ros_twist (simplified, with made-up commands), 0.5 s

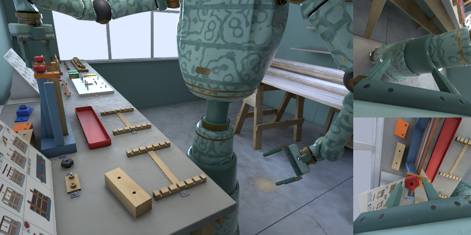R 536 -401 1119, 0 0 -100, -99 -15 0, 52. L -7 276 739, 30 -72 -62, -45 -68 58, 110. Base. Camera 814 428 1258, -72 -58 -39, -64 77 4

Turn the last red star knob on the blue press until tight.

right_twist: {linear: {x: -0.116, y: 0.042, z: 0.075}, angular: {x: 0.00, y: 0.00, z: 0.01}}
right_gripper: {position: 0.080}
left_twist: {linear: {x: 0.000, y: 0.000, z: 0.000}, angular: {x: 0.00, y: 0.00, z: 0.00}}
left_gripper: {position: 0.110}
cmd_vel: {linear: {x: 0.000, y: 0.000}, angular: {z: 0.000}}
